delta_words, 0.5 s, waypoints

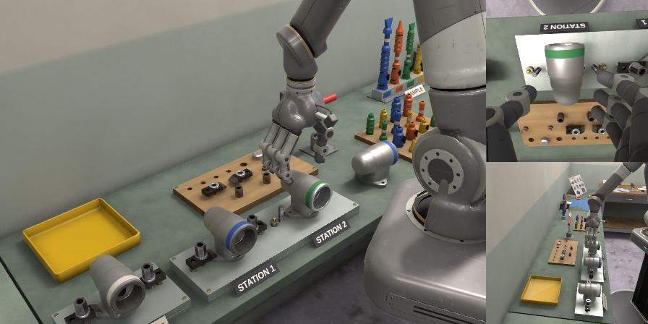R 99 597 1011, 0 100 0, -83 0 -55, 86, tips 0 -58 176, 30 51 178, 0 51 178, -30 52 178. Camera 1567, -2 50 86, 100 5 0

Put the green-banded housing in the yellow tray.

R right 8 up 3 near 10 ccw 6 close 6t500505500i500500500m500501500r500500500
